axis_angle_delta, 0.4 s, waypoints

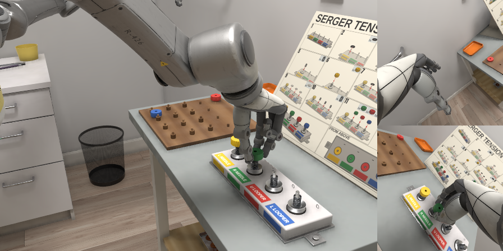R 633 -327 887, 0 0 -100, 86 52 0, 20, tips 16 33 134, 26 69 135, 7 69 135, -11 46 60. L 584 340 1086, 0 0 -100, -100 0 0, 104, tips 9 10 133, 25 -112 135, 6 -113 135, -11 -113 131. Base. Camera 381 -900 1222, 20 89 -41, 97 -24 -4

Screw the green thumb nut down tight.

right position: -0.2 0.0 0.0; rotation: 0.01 -0.02 -1.00 15.5; gripper: 0.5; thumb: 0.0 1.4 -0.4; index: -0.2 -0.9 -0.2; middle: 0.0 -0.7 -0.3; ring: 0.0 -0.1 0.1
left position: 0.0 -0.2 0.1; rotation: 0.66 -0.74 -0.10 0.2
base: 0.0 0.0 0.0
